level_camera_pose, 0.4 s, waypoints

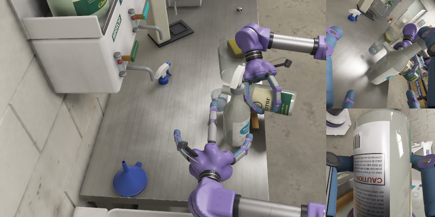R 231 1021 886, 10 58 -81, -87 -35 -35, 60, tips 0 -54 177, 53 3 178, 1 26 172, -20 0 173. L 36 928 717, 12 24 96, 8 -97 24, 195, tips 0 110 179, 110 0 179, 0 -110 179, -110 0 179. Camera 1093, -9 73 67, 99 13 0
R558755471510558419413465465060t500500500i500500500m500500500r500500500 L509732429512524596508403524195t500500500i500500500m500500500r500500500

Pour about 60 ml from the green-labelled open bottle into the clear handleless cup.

R554755473495566425424449460046t500517496i470497490m499488495r520501490
